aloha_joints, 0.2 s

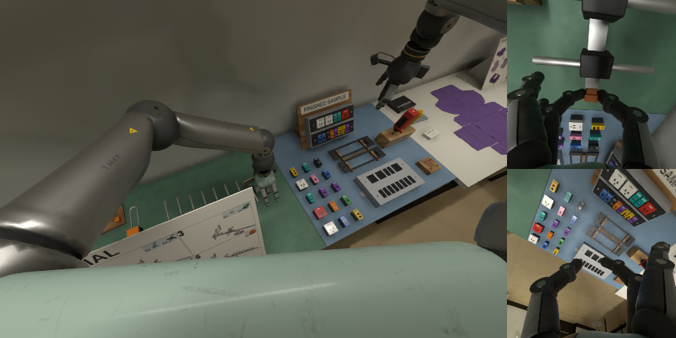R joints 113 40 -129 54 -81 28 130, 631 -480 415, 0 0 -100, 86 -51 0, 27, tips 0 -23 145, 23 93 137, 0 21 146, -23 102 129. L joints 78 -5 -120 73 -55 -5 12, 480 -74 110, 5 -5 -100, 93 37 2, 13, tips 0 16 144, 23 -77 146, 0 -15 146, -23 -77 146. Torso joints 936. Base. Camera 125 -7 848, 52 -3 -85, -7 -100 0
[1.370, -0.082, -2.094, 1.279, -0.968, -0.095, 0.201, 0.10, 0.000, 0.016, 0.144, 0.023, -0.077, 0.146, 0.000, -0.015, 0.146, -0.023, -0.077, 0.146, 1.973, 0.697, -2.259, 0.936, -1.411, 0.487, 2.276, 0.21, 0.000, -0.023, 0.145, 0.023, 0.093, 0.137, 0.000, 0.021, 0.146, -0.023, 0.102, 0.129, 0.936, 0.000, 0.000, 0.000]

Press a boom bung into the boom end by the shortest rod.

[1.369, -0.074, -2.092, 1.293, -0.963, -0.107, 0.210, 0.00, 0.000, 0.000, 0.138, 0.023, -0.073, 0.147, 0.000, 0.012, 0.133, -0.023, -0.073, 0.147, 1.973, 0.696, -2.259, 0.937, -1.411, 0.487, 2.277, 0.21, 0.000, -0.023, 0.145, 0.023, 0.097, 0.133, 0.000, 0.021, 0.147, -0.023, 0.102, 0.129, 0.936, 0.000, 0.000, 0.000]
